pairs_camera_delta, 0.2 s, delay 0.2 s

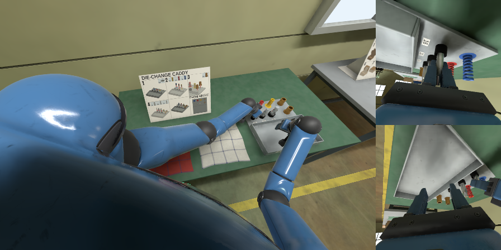R 516 27 724, 28 11 95, -84 -45 30, 56. L 449 -75 875, 61 13 78, -45 -76 48, 15. Base. Camera 760, 0 -54 -84

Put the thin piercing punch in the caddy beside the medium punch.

R: position x=+0 y=+0 z=+0 | L: position x=-1 y=+0 z=+0 rotation rx=+0.0 ry=-0.2 rz=+0.1 grip=+20 | base forward=+0 left=+0 turn_left=+0.0
